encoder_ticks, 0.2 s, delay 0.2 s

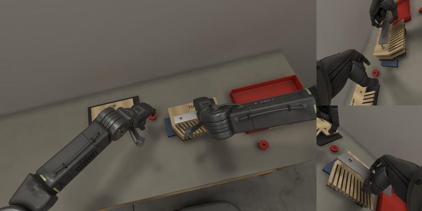R joints 113 20 -113 111 66 -69 97, 511 -5 150, 1 1 -100, 100 2 1, 14, tips 14 21 91, 14 57 92, 5 37 52, -9 35 47, -18 35 43. L joints 115 55 -118 109 96 -42 7, 527 172 152, 0 0 -100, -71 70 0, 30, tips 12 -10 105, 13 -69 106, 5 -36 62, -8 -34 56, -18 -33 50. Torso joints 673. Base. Camera 253 107 814, 44 3 -90, -17 -98 -11
3338,2281,763,3307,2801,1266,3147,14,14,21,91,14,57,92,5,37,52,-9,35,47,-18,35,43,3353,2673,704,3287,3145,1573,2129,30,12,-10,105,13,-69,106,5,-36,62,-8,-34,56,-18,-33,50,673,0,0,2048

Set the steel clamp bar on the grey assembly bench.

3444,2252,720,3514,2816,1244,3357,0,15,30,87,16,47,87,5,37,52,-9,35,47,-17,34,43,3352,2673,703,3287,3144,1574,2129,30,13,-11,105,13,-69,106,5,-36,62,-8,-34,56,-17,-33,49,673,0,0,2048
